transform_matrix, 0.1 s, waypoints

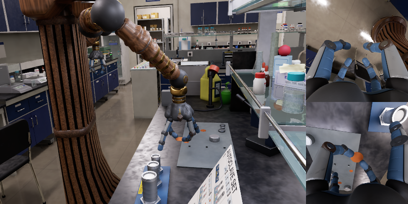R 468 -471 116, 1 0 -100, -62 79 0, 32, tips 0 -25 163, 122 0 174, 0 26 163, -126 0 173. L -55 635 284, 0 0 -100, 90 -43 0, 60, tips 0 40 179, 39 0 178, 0 -39 178, -39 0 178. Base. Camera 307 -1538 606, 4 96 -27, 100 -6 -4
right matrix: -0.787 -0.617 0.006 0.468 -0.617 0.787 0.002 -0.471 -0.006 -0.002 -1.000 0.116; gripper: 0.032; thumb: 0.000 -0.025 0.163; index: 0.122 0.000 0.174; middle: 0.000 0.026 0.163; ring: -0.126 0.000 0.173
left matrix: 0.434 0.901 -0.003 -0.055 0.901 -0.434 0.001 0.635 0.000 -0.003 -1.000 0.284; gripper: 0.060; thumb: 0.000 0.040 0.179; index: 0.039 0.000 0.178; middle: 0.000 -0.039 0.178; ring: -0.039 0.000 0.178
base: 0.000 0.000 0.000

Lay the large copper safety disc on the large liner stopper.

right matrix: -0.802 -0.597 0.002 0.445 -0.597 0.802 0.000 -0.517 -0.002 -0.001 -1.000 0.127; gripper: 0.017; thumb: 0.000 -0.023 0.161; middle: 0.000 0.020 0.160
left matrix: 0.438 0.899 -0.003 -0.055 0.899 -0.438 0.002 0.636 0.000 -0.004 -1.000 0.284; gripper: 0.059; thumb: 0.000 0.040 0.178; index: 0.040 0.000 0.179; middle: 0.000 -0.040 0.179; ring: -0.040 0.000 0.179
